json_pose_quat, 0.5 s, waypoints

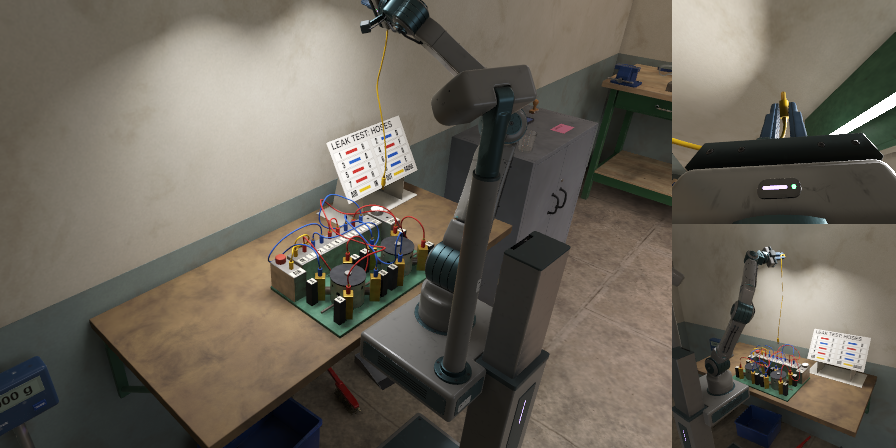R 540 -135 859, 96 -26 5, 9 50 86, 12. Base. Camera -557 998 1094, 62 -59 -52, -68 -73 1
{"arm": {"position": [0.540, -0.135, 0.859], "rotation": [0.672, 0.418, 0.548, 0.272], "gripper": 0.012}, "base": [0.000, 0.000, 0.000]}

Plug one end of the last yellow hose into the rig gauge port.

{"arm": {"position": [0.486, -0.312, 0.787], "rotation": [0.599, 0.456, 0.658, -0.008], "gripper": 0.000}}
